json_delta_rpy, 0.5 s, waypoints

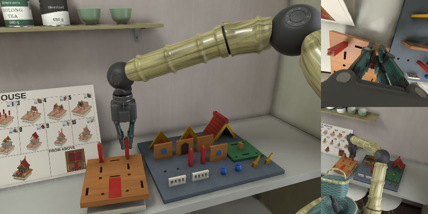R 716 226 130, 0 0 -100, -7 -100 0, 12. Camera -17 289 535, 90 -23 -36, -25 -97 -2

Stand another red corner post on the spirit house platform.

{"arm": {"position": {"x": -0.1, "y": -0.7, "z": -17.0}, "grip": 0.00}}
